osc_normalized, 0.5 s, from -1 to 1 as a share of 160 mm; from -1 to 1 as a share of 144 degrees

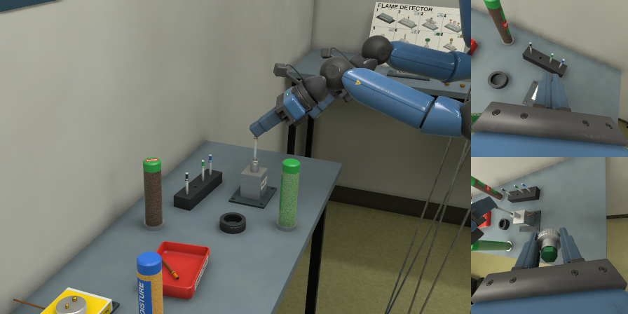R 422 -150 173, 69 14 -71, -16 -93 -33, 37. L 578 -10 177, 76 -10 -64, -13 -99 0, 4. Camera 691 1225 651, -5 -91 -40, -100 4 3

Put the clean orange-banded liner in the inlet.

[-0.001, 0.000, 0.000, 0.000, 0.000, 0.000, 0.97, -0.007, 0.000, -0.199, 0.000, 0.007, 0.000, 1.00]
